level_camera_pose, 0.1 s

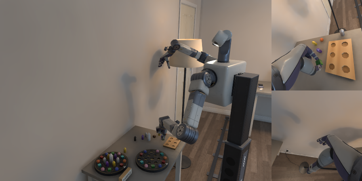R 251 314 1724, 0 100 0, -66 0 75, 96, tips 15 -12 123, 21 106 124, 4 106 125, -13 107 122, -28 104 102. L 202 819 1353, 0 100 0, 9 0 -100, 7, tips 15 -30 124, 15 -60 125, 6 -45 63, -10 -42 57, -21 -41 52. Camera 886, -1 30 95, 100 2 0
R563578681500600500434500575096t500500500i500500500m500500500r500500500l500500500 L551705588500600500509500400007t500500500i500500500m500500500r500500500l500500500

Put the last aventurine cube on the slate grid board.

L540705577500600500506500400000t501490497i502511496r500499499l500500499
